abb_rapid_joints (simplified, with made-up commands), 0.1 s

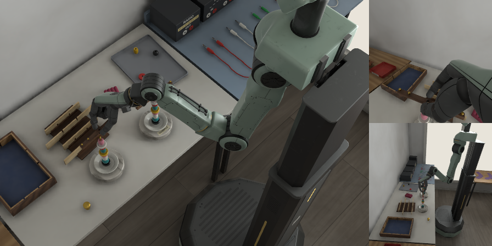R joints -36 4 129 6 -86 40, 460 352 274, -7 52 -85, 99 14 1, 6, tips 22 37 149, 21 71 150, 8 54 77, -13 52 68. Torso joints 701. Base. Camera -325 785 1726, 35 -38 -85, -71 -70 2
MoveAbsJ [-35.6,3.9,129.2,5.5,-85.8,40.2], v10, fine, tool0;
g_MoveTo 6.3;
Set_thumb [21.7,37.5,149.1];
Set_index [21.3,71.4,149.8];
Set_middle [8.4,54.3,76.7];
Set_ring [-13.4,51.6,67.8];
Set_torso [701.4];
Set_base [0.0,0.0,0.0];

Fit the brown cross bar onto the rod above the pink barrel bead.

MoveAbsJ [-36.8,2.5,128.2,4.9,-83.3,41.0], v150, fine, tool0;
g_MoveTo 0.0;
Set_thumb [21.2,45.0,147.0];
Set_index [22.2,63.8,147.7];
Set_middle [8.3,54.2,76.5];
Set_ring [-13.4,51.4,68.3];
